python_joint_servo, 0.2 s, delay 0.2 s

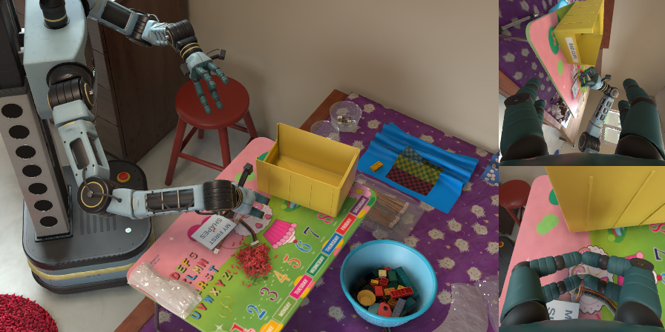R joints 12 65 13 78 95 -88 30, 493 -491 777, 44 49 -75, 74 -67 0, 0, tips 19 -7 108, 19 7 108, -19 9 110, -19 -9 109. L joints 45 8 -52 109 -134 53 2, 451 -188 878, 32 -89 -31, 10 -29 95, 112, tips 19 66 131, 19 -66 131, -19 -66 131, -19 66 131. Torso joints 482. Camera 274 -1676 2259, 12 66 -75, 98 -18 0
right.servo_j([0.211, 1.130, 0.222, 1.361, 1.665, -1.534, 0.523])
right.gripper.move(0.000)
right.move_thumb(0.019, -0.007, 0.108)
right.move_index(0.019, 0.007, 0.108)
right.move_middle(-0.019, 0.009, 0.110)
right.move_ring(-0.019, -0.009, 0.109)
left.servo_j([0.787, 0.138, -0.905, 1.906, -2.330, 0.921, 0.031])
left.gripper.move(0.112)
left.move_thumb(0.019, 0.066, 0.131)
left.move_index(0.019, -0.066, 0.131)
left.move_middle(-0.019, -0.066, 0.131)
left.move_ring(-0.019, 0.066, 0.131)
torso.move(0.482)

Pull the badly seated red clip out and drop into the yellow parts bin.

right.servo_j([0.244, 1.153, 0.219, 1.280, 1.679, -1.571, 0.464])
right.move_thumb(0.019, -0.006, 0.108)
right.move_index(0.019, 0.006, 0.107)
right.move_middle(-0.019, 0.006, 0.107)
right.move_ring(-0.019, -0.006, 0.107)
